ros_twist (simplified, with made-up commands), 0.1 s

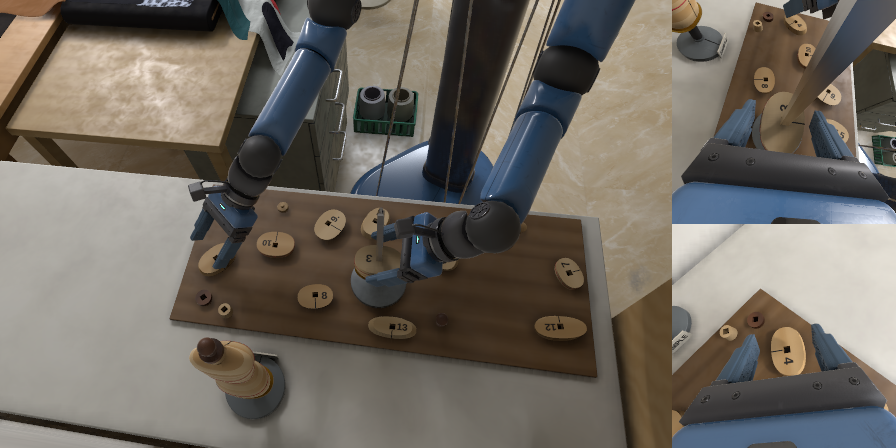R 684 -249 65, 69 -25 -68, -33 -94 0, 73. L 570 67 127, 26 -68 -69, -93 -36 1, 75. Base. Camera 883 218 891, -39 -29 -88, -50 86 -6

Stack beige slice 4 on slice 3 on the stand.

right_twist: {linear: {x: -0.003, y: -0.002, z: -0.086}, angular: {x: 0.00, y: 0.00, z: 0.04}}
right_gripper: {position: 0.073}
left_twist: {linear: {x: -0.025, y: 0.059, z: 0.063}, angular: {x: 0.00, y: 0.00, z: 0.00}}
left_gripper: {position: 0.075}
cmd_vel: {linear: {x: 0.000, y: 0.000}, angular: {z: 0.00}}
